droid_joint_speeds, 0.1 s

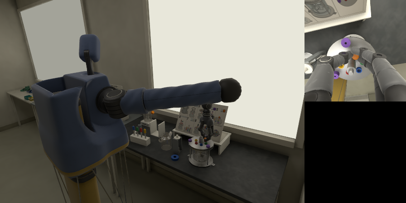R joints 104 55 -117 108 -73 2 -120, 706 -390 191, 0 0 -100, -14 -99 0, 1, tips 0 -17 175, 15 -3 171, -15 17 178. Torso joints 807. Base. Camera -448 -1109 954, 63 71 -33, 73 -68 -6

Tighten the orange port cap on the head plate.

[-0.08, 0.06, 0.12, 0.02, -0.08, -0.07, 1.77, 1.00, 0.000, 0.009, 0.001, 0.000, 0.005, 0.011, 0.000, -0.014, -0.001, 0.004, 0.000, 0.000, 0.00]
